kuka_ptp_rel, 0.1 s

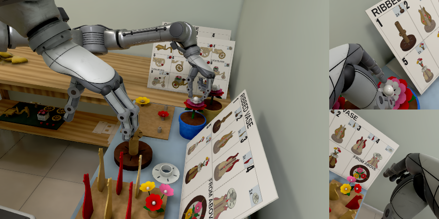R joints 100 40 -65 91 -109 90 -109, 627 17 329, 0 0 -100, 100 0 0, 104, tips 9 -10 133, 25 112 135, 7 113 135, -11 113 131. L joints 56 58 -27 61 85 -72 -6, 775 483 173, -7 -25 -97, -97 26 0, 16, tips 15 -28 135, 16 -74 135, 7 -47 79, -11 -44 70. Torso joints 656. Camera 809 -321 594, -15 84 -53, 97 24 9

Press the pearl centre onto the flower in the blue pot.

L: PTP_REL {A1 0.44, A2 0.23, A3 0.05, A4 0.17, A5 0.04, A6 -0.50, A7 0.33}
L: GRIP(16.5)
